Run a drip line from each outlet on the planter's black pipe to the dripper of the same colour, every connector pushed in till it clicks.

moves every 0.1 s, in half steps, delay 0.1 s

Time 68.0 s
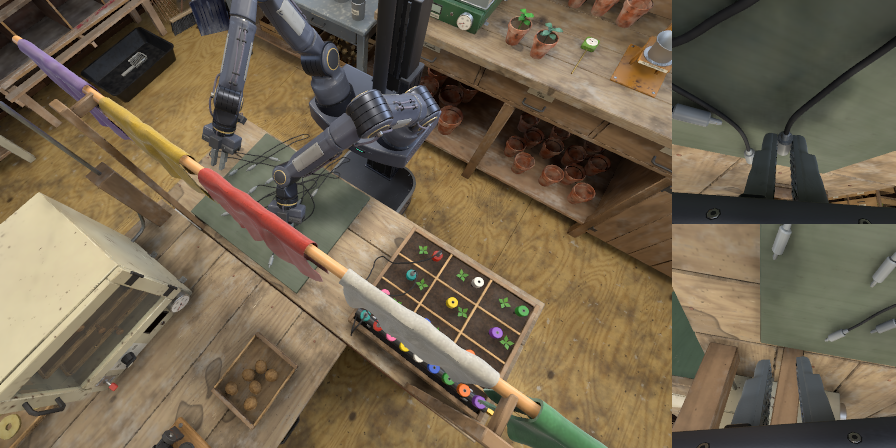C567 R386717390461580455588519457020e433626479 L444741336488576437598498479011e509648382

R583512388494488494500 L605452522499500490500
R588510384493484492500 L618460516499496490500
R590510381493482492500 L625466513500494489500
R588512382490480491500 L627468510501490491500
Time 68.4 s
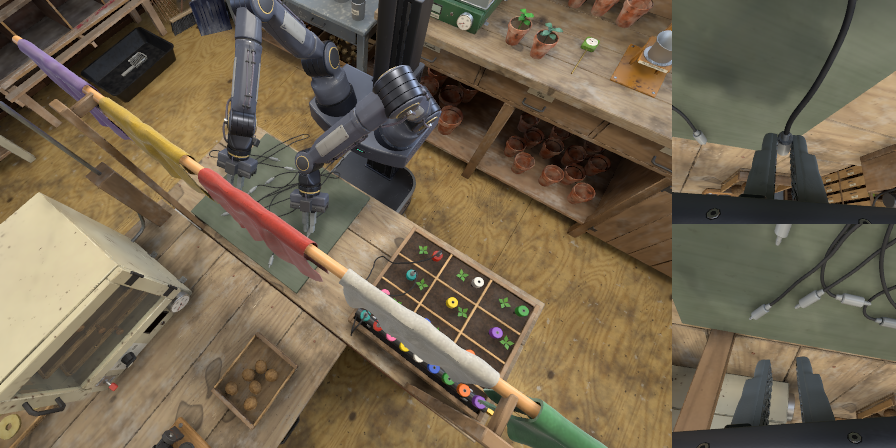C567 R403720366469580449593513465020e434630464 L466732340492576436598492479011e525635387

R586516383490480491500 L622470508500488494500
R585522381490480491500 L612472509498488494500
R581528387490480491500e489568421 L593476510499490496500
R567538400492482490500 L564482507499492498500
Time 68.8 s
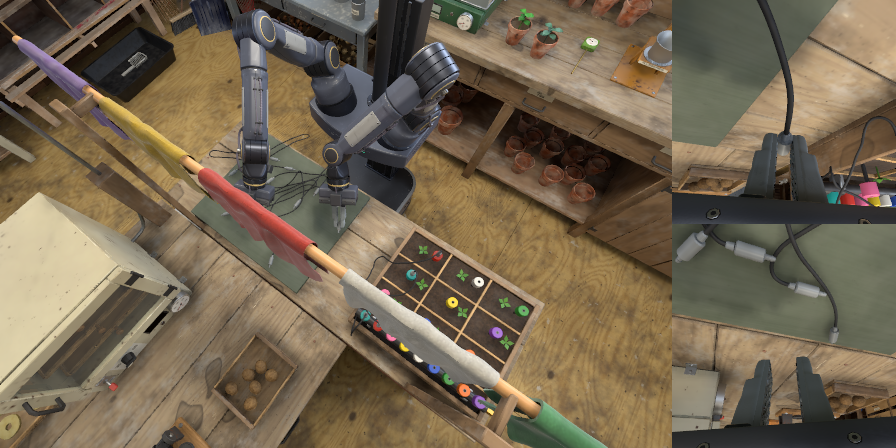C567 R421724341482579441597505478020e434639447 L489726342500576435598488486011e542627392

R549546421493486492500 L536488504
R529540450 L514494504
R513526476 L506496504500498500500
R504508492 L501498504
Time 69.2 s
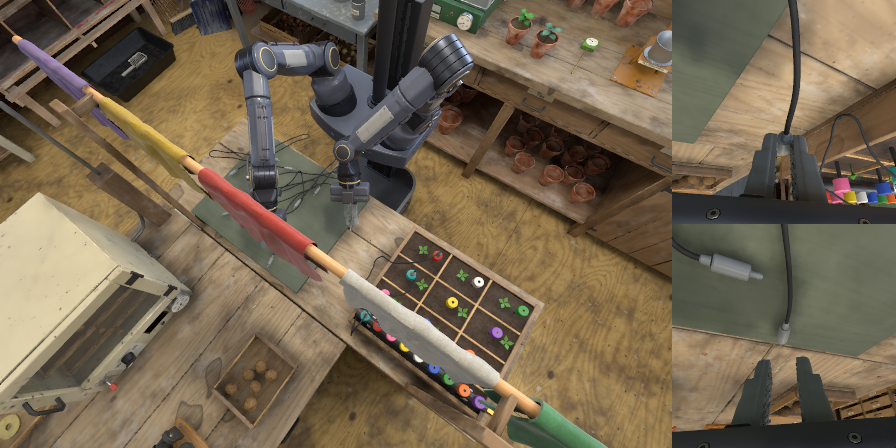C567 R430733326491577437599500486020e433653434 L496724342502576435599488489011e549625396

hold
hold
hold
hold
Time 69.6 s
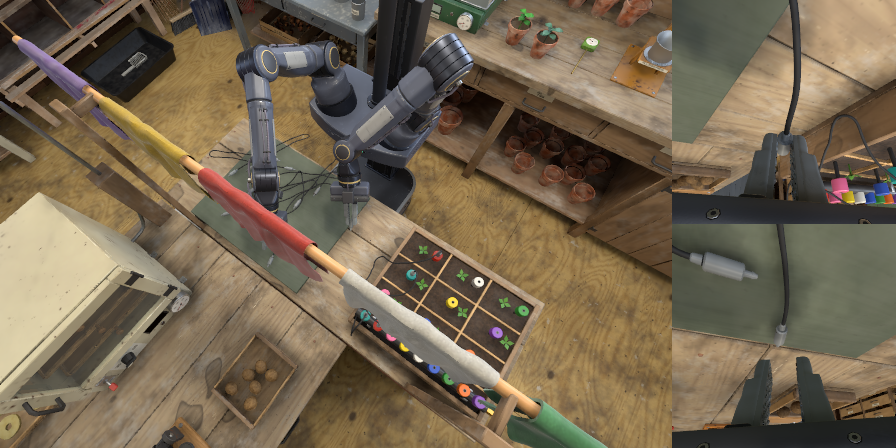C567 R430734325491577437599500486020e433654433 L496724342502576435599488490011e549625396

hold
R498498505 L499500503
L498500505
hold
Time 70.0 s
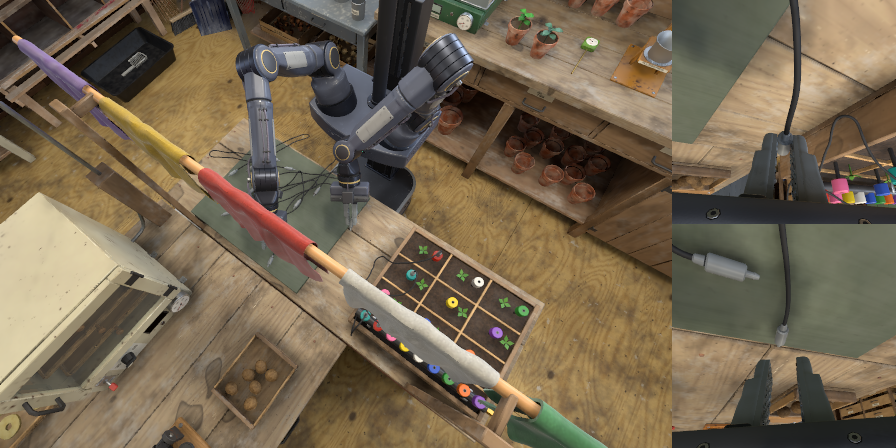C567 R430734326491577437599500486020e433654433 L496724342502576435599488490011e549625395

hold
L501498502
R500502500500502500500
R497512486500512500500
R497524473500524500500
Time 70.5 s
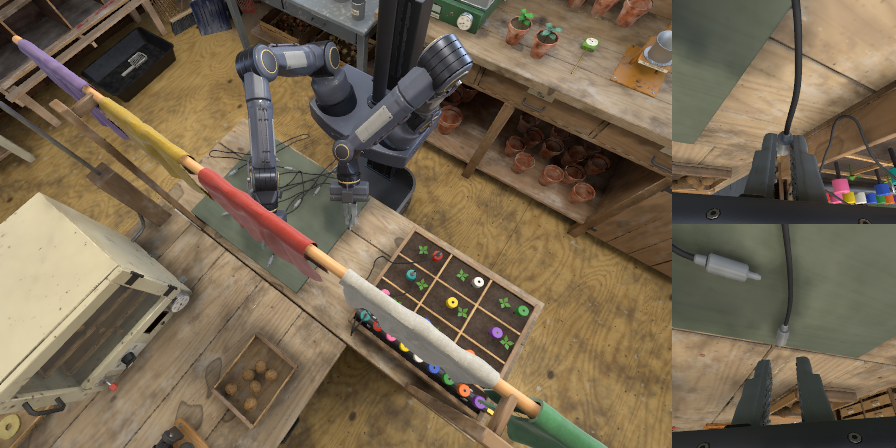C567 R430734325490577437599500484020e435654432 L496724343502576435599488489011e549625395

R498532471500530500500
R496530478498528501500
R496526489498518501500 L501498502
R499526496
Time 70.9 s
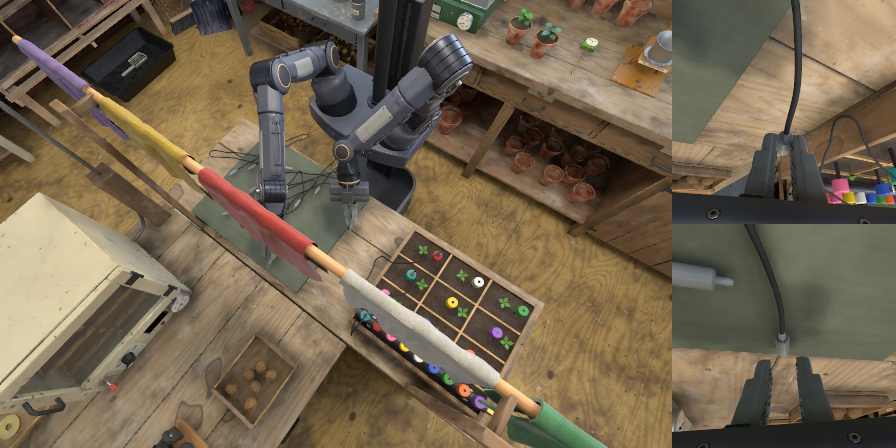C567 R429741320478577440594500465020e445659424 L496724342502576435599488490011e549625395

R497524499
R497518499
R498510501
hold
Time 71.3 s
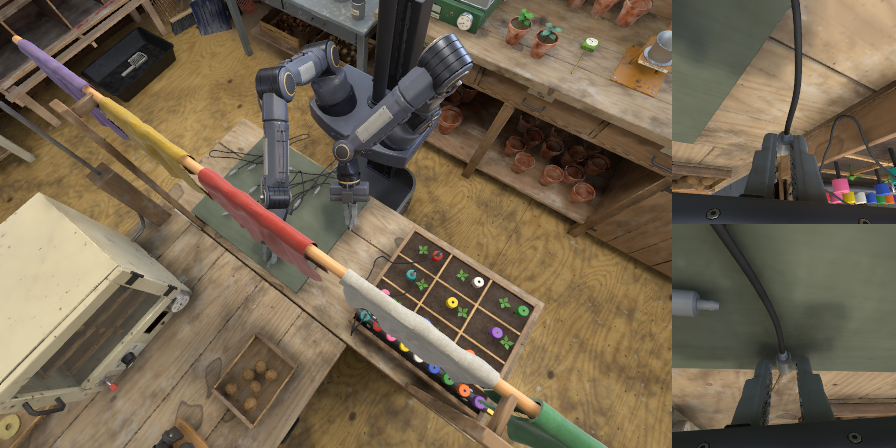C567 R428745319477577440593500464020e445661422 L496724342502576435599488489011e549625395

hold
R501498504500500500480
hold
hold
hold
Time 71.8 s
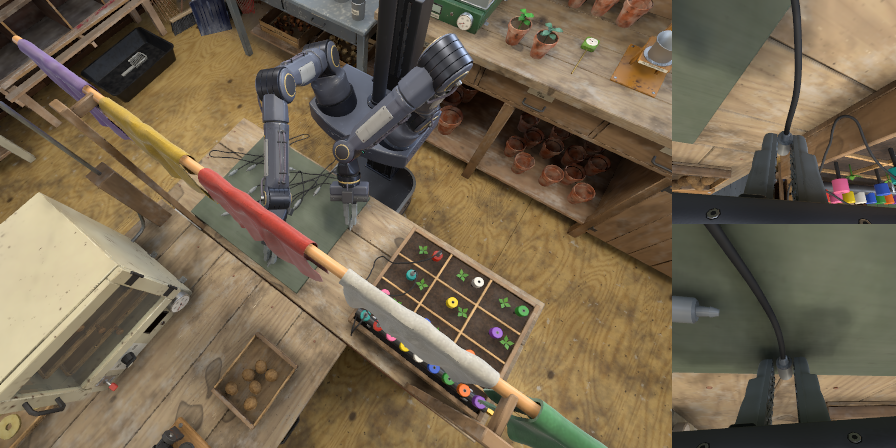C567 R428746319477577440593500464012e445661422 L496724342502576435599488489011e549625395

hold
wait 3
R499490504498500501500 L503490508498502501500
R498476507 L506478511497500503500
R493446522497502497500 L510452518493496515500
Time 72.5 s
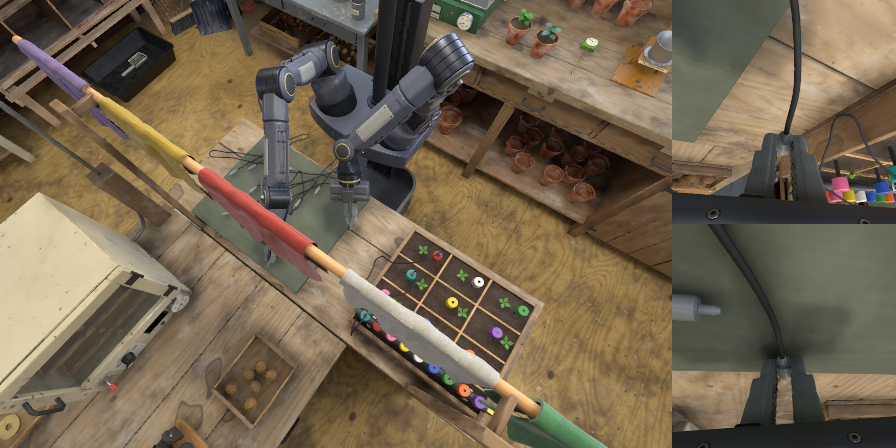C567 R428745319477576440593500464011e445661422 L496723343502576435599488489011e549624396

R486422539495508491500 L509430520491488529500
R480412558494526470500 L505428515497470546500
R478418569492542448500 L499440504505454557500
R475430573494550434500 L492454496511446562500
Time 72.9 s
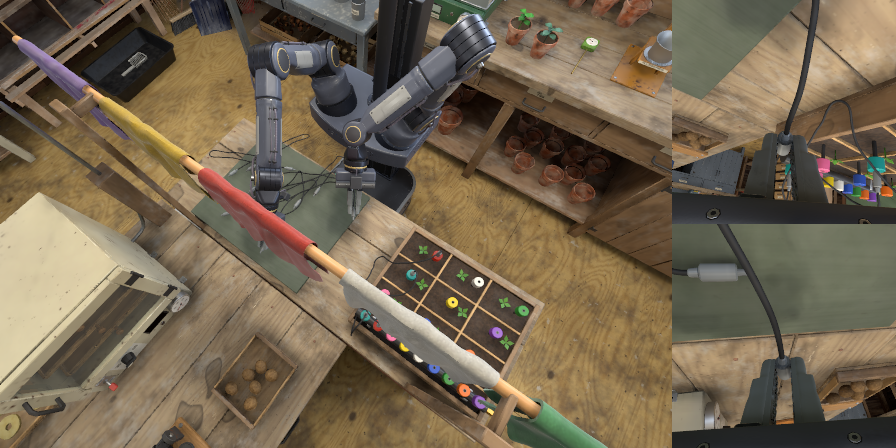C567 R425727330482577439584480449011e440646436 L498709346492573433598519509011e563621406

R476442570495552432500 L490462495514446563500
R479450567499552430500 L489468493516446562500
R481452566500552428500 L489470493516446562500
R481452566502552427500 L488472491518446562500
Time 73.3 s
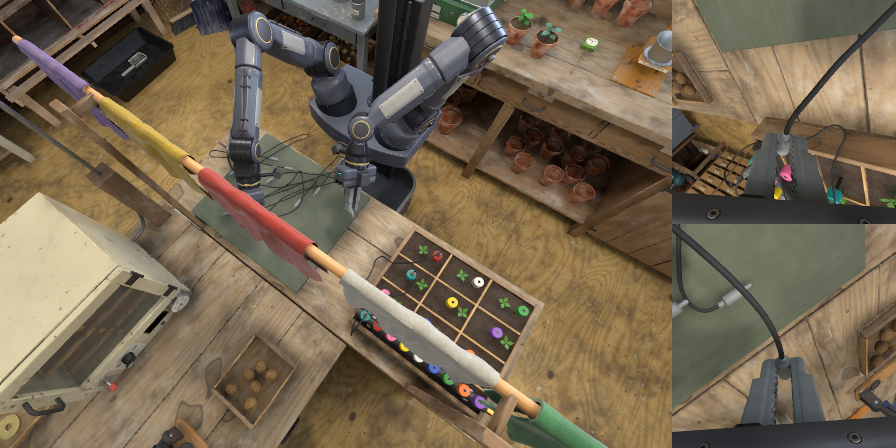C567 R420716344499580441540446426011e429640451 L495702344484576437569555548011e568621409

R479454567504552428500 L486472490520446563500
R481454566505550430500 L488474489521446560500
R480454569506548428500e465492570 L487474488521446560500
R479452571508548427500e472494569 L485474488523446560500
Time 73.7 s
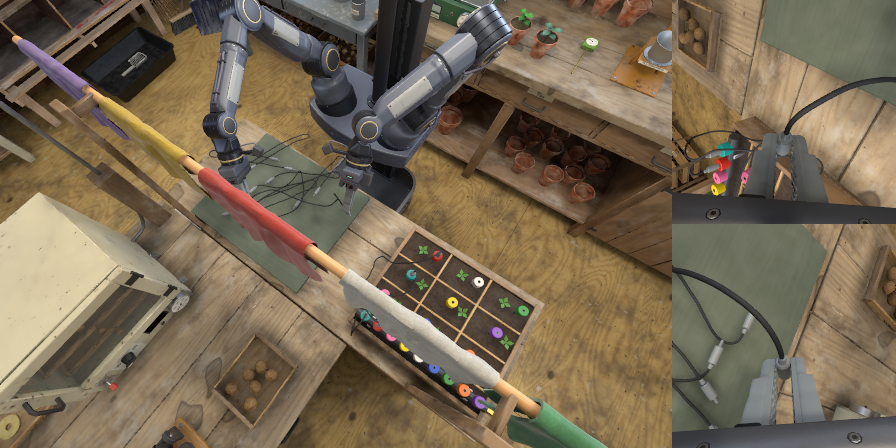C567 R416706358518578440481443420011e422637466 L492697341475576440516564575011e570621411

R474448577512548426500e480492569 L485472486524446562500
R475446579513546430500 L485472486523448560500
R471442585513546430500 L484470484526446561500
R466436595515546433500 L483466483526446561500
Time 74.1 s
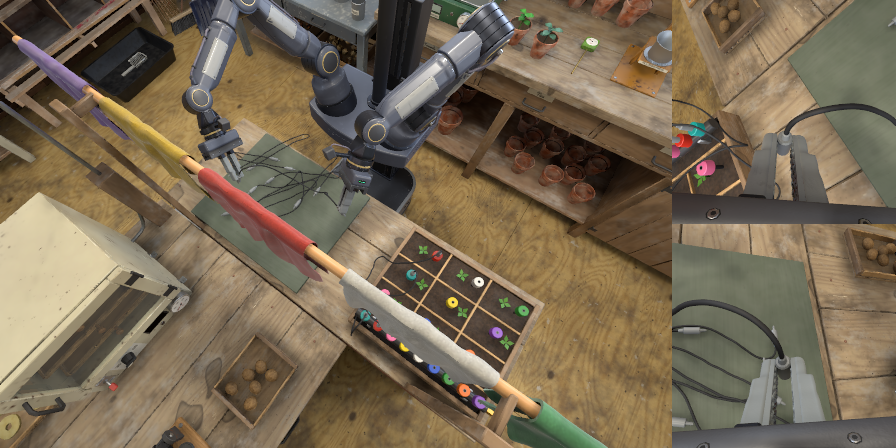C567 R411697372534570437436468430011e420635477 L489692339466574443466547581011e571621412

R463432598514546442500 L484462480523446560500
R462434592511540464500 L484458480519452555500
R467444580509530484500 L484456480515460548500
R476462553506518498500 L488462485509476531500
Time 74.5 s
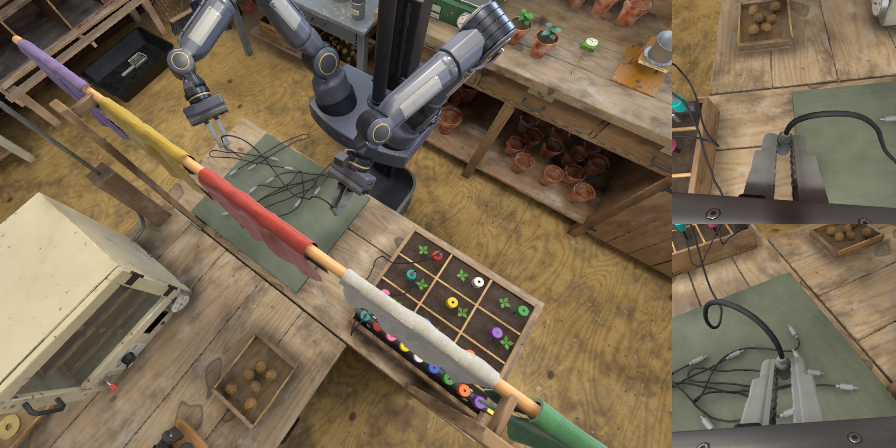C567 R404683392536562431411500454011e426629493 L485684334458568440426511566011e572621412

R487480528503510503500 L493474492504490518500
R493492511 L497486497501496508500
R499496504501502502500
hold
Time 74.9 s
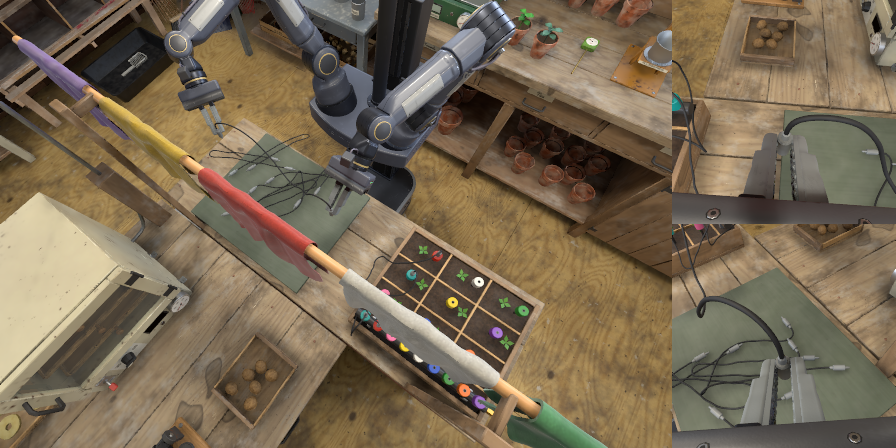C567 R401679397531564430408500460011e431626498 L484679332455565439420500559011e572621412

hold
hold
hold
R503500501 L503500501
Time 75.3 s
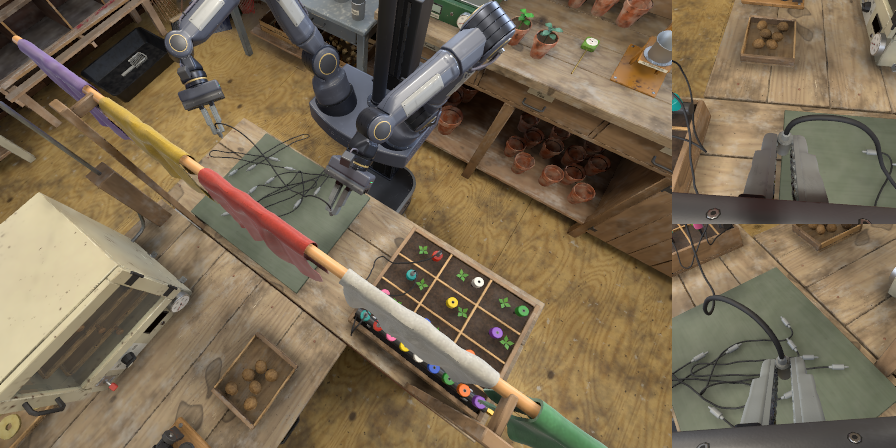C567 R401679397531564430408500460011e432626498 L484679332455565439420500559011e572621412

hold
R504498501
hold
R503498501
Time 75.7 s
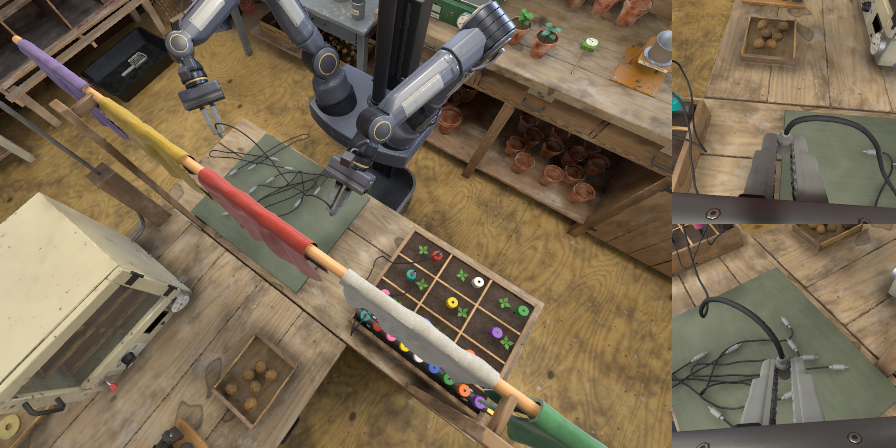C567 R401679397531564430408500460011e432626498 L484679332455565439420500560011e572621412

hold
hold
hold
B500501500
B500506500
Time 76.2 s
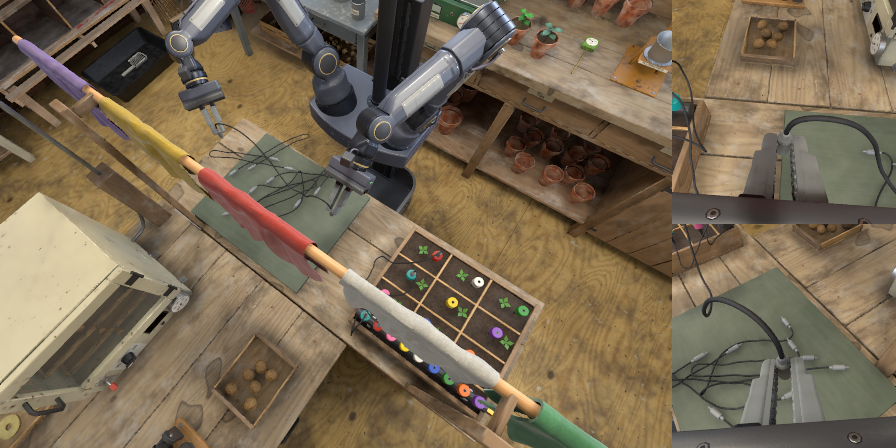C567 R401679397531564430408500460011e432626498 L484679332455565439420500560011e572621412

B500517500
B500530500
B499543500
L509500497 B499552500
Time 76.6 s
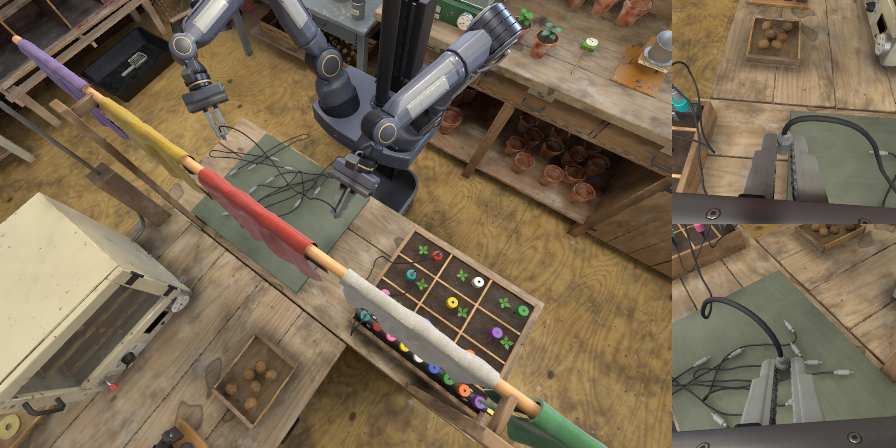C567 R406680394531564430408500460011e437626494 L488679329455565438420501560011e577621408

R503498501 B499560500
B499564500
B499565501
B499565501
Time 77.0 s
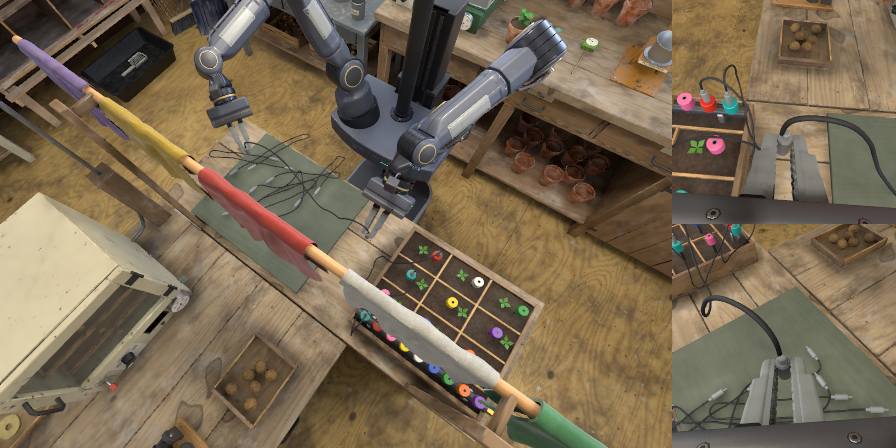C567 R426679379531564430408500460011e457626480 L509679314455565439420500559011e597621395

B499561500
B500557500
B500548500
B500538500
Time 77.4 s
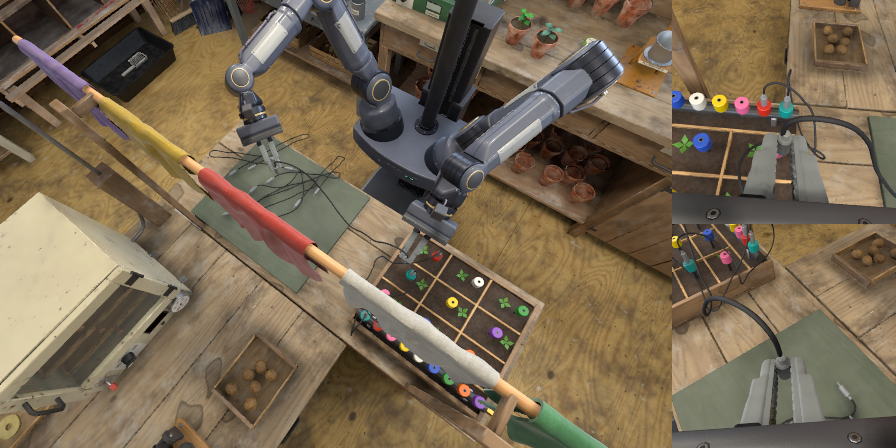C567 R448679363531564430408500460011e478626465 L531679299455565439420500559011e618621379

B499526500
B499513500
hold
hold
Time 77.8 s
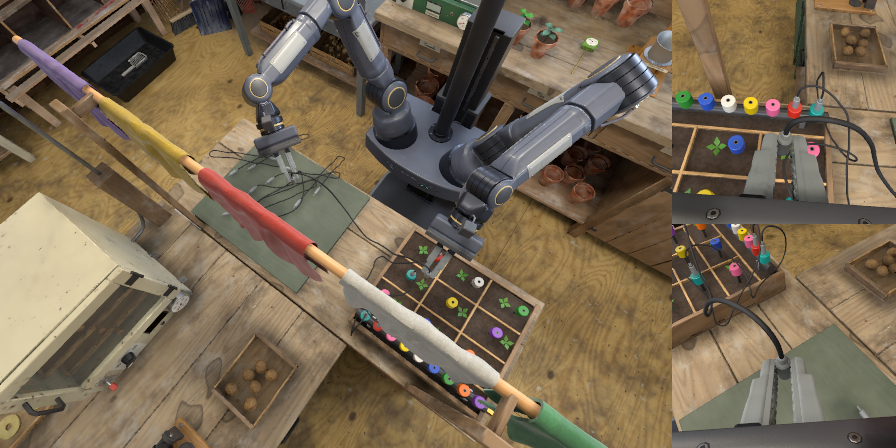C567 R458679356531564430408500460011e488626458 L541679292455565439420500559011e628621372

hold
hold
hold
hold
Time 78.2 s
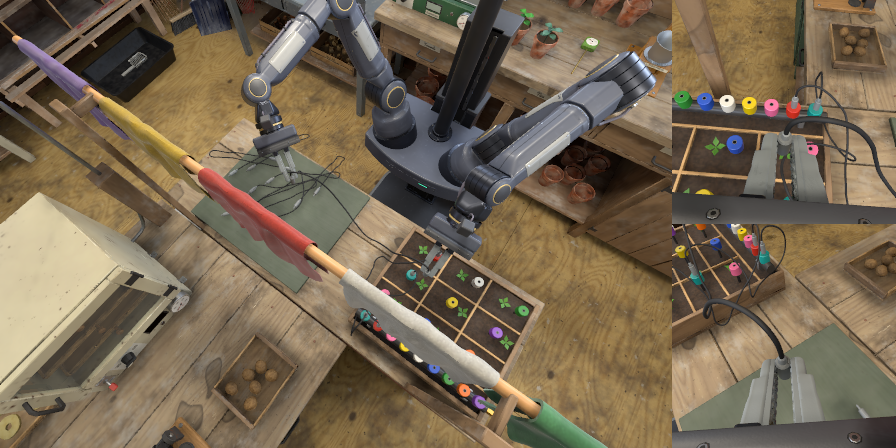C567 R457679357531564430408500460011e488626458 L540679292455565439420500559011e628621372

hold
R503500501
R509504497500498500500 L498504494
R521512488501498497500 L495510485501500497500
R545528471502500499500 L483520459501502496500
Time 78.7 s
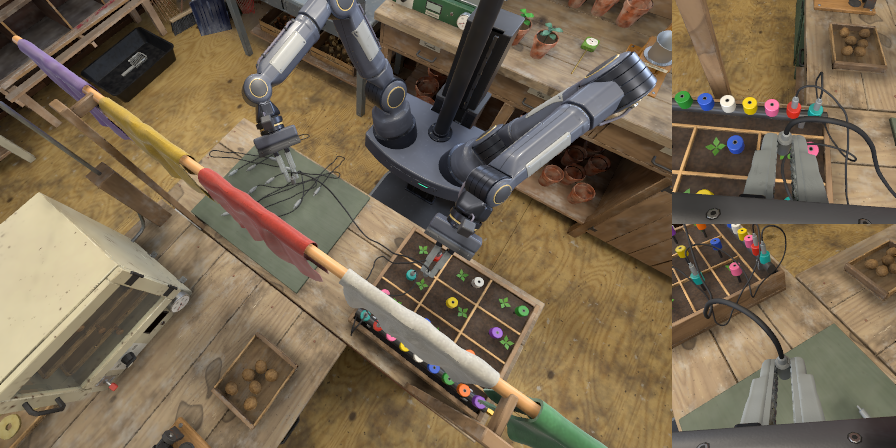C567 R458680356531564430409500460011e487626458 L540680292455565439420500559011e628621372

R565540456501502502500 L473526435499504496500
R575548448499504504500 L461530414496510499500
R572546451 L455534403492518501500
R554532466498500501500 L456548405491520505500
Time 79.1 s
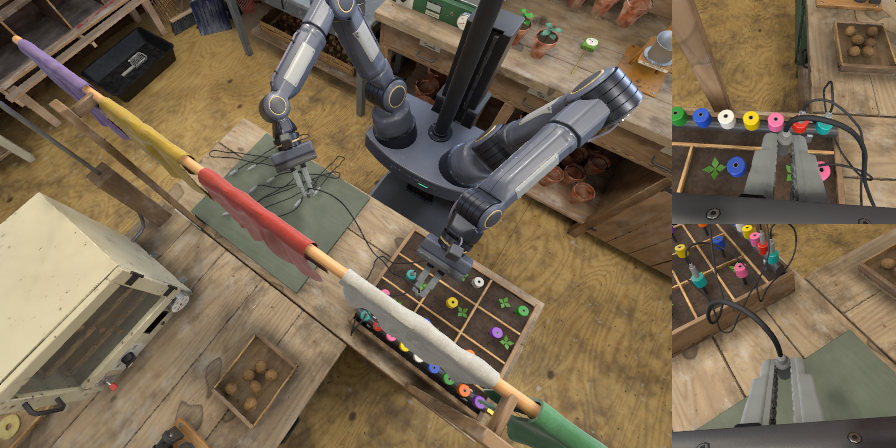C567 R471689346529565430408499461011e487626453 L532686277453565440423503564011e615624358

R534518482499498498500 L459562415494518506500
R517508494499498498500 L470574439500512506500e487558409
L479572465505508502500e499554424
L490556484506504500500
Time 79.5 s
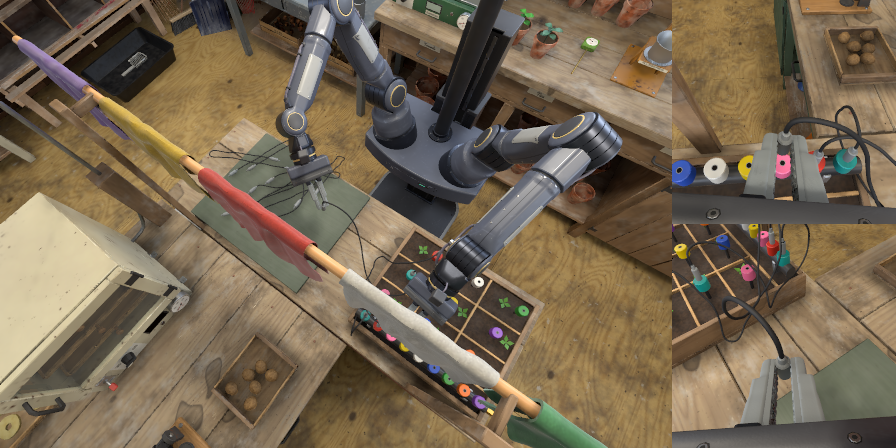C567 R477693342530564430408500460011e486626452 L524700261445563445430502572011e611635340

L496530495
L498512501502500499500
hold
hold
